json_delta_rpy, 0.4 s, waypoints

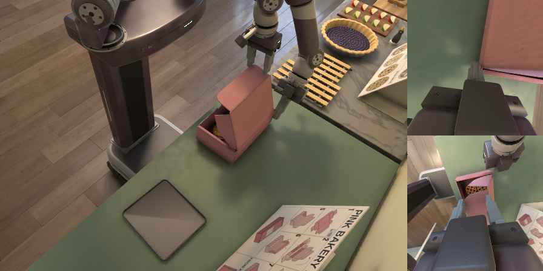R 423 99 242, 8 5 -100, 100 0 8, 48. L 526 129 58, 3 -60 -80, -100 -3 -2, 0. Base. Camera 734 -599 876, -34 48 -81, 76 64 7

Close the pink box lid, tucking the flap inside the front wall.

{"right": {"position": {"x": 33.0, "y": -3.2, "z": 48.3}, "rotation": {"roll": 6.9, "pitch": -9.1, "yaw": 0.9}, "grip": 0.76}, "left": {"position": {"x": -2.0, "y": -1.5, "z": 1.4}, "rotation": {"roll": 0.1, "pitch": -0.1, "yaw": 0.0}}, "base": {"forward": -0.1, "left": -0.2, "turn_left": 0.0}}
